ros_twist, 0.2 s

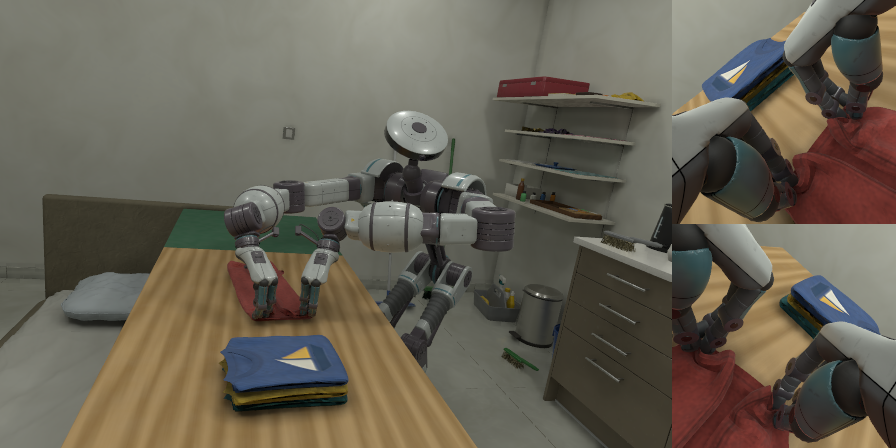R 971 97 30, 1 1 -100, 30 95 1, 0, tips 20 51 153, 33 65 155, 6 65 154. L 857 158 29, 5 -5 -100, -80 -60 -1, 0, tips 21 -49 153, 30 -64 155, 6 -62 154. Base. Camera 1723 971 551, -74 -64 -22, -67 74 11

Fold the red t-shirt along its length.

right_twist: {linear: {x: -0.006, y: -0.015, z: 0.056}, angular: {x: 0.03, y: -0.01, z: 0.00}}
right_gripper: {position: 0.000}
right_thumb: {thumb_x: 0.000, thumb_y: 0.000, thumb_z: 0.000}
right_index: {index_x: 0.000, index_y: 0.000, index_z: 0.000}
right_middle: {middle_x: 0.000, middle_y: 0.000, middle_z: 0.000}
left_twist: {linear: {x: -0.008, y: -0.020, z: 0.054}, angular: {x: 0.04, y: -0.05, z: 0.00}}
left_gripper: {position: 0.000}
left_thumb: {thumb_x: 0.000, thumb_y: 0.000, thumb_z: 0.000}
left_index: {index_x: 0.000, index_y: 0.000, index_z: 0.000}
left_middle: {middle_x: 0.000, middle_y: 0.000, middle_z: 0.000}
cmd_vel: {linear: {x: 0.000, y: 0.000}, angular: {z: 0.00}}
